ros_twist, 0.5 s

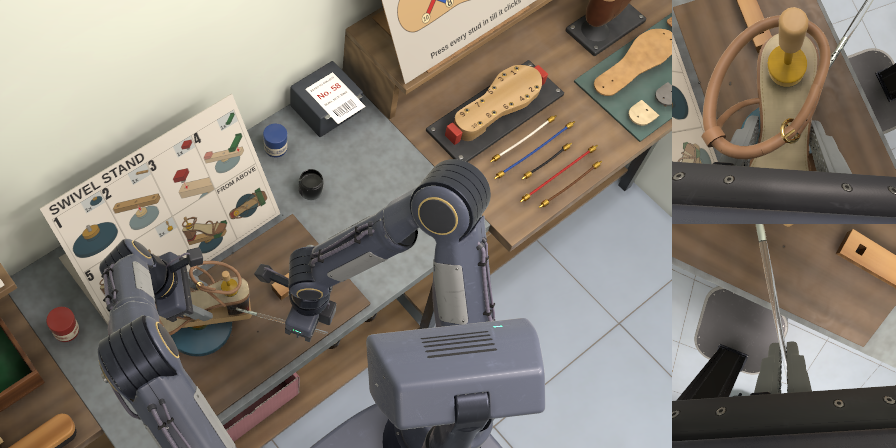R 360 -108 951, -1 0 -100, 51 -86 0, 5. L 529 11 927, -22 -45 -87, -90 45 0, 51. Base. Camera -161 325 2590, 35 -32 -88, -62 -78 4

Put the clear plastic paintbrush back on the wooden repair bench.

right_twist: {linear: {x: -0.005, y: -0.010, z: -0.001}, angular: {x: 0.00, y: 0.00, z: 0.00}}
right_gripper: {position: 0.000}
left_twist: {linear: {x: 0.000, y: 0.000, z: 0.000}, angular: {x: 0.00, y: 0.00, z: 0.00}}
left_gripper: {position: 0.033}
cmd_vel: {linear: {x: 0.000, y: 0.000}, angular: {z: 0.000}}
